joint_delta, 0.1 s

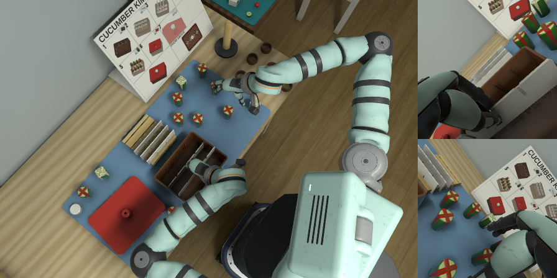R joints 95 89 -78 126 -130 68 -140, 514 -241 164, 0 0 -100, 99 17 0, 81, tips 13 -10 103, 18 89 104, 3 90 105. L joints 84 30 -68 122 93 -145 158, 459 2 105, 12 2 -99, -99 -10 -12, 0, tips 13 -33 105, 19 -44 106, 4 -45 106. Torso joints 169. Base. Camera 300 165 1105, 18 -26 -95, -80 -60 1

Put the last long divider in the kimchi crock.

Rt500500500i500500500 L494501507500495506488500t502491497i499506498m500504498 B500500500
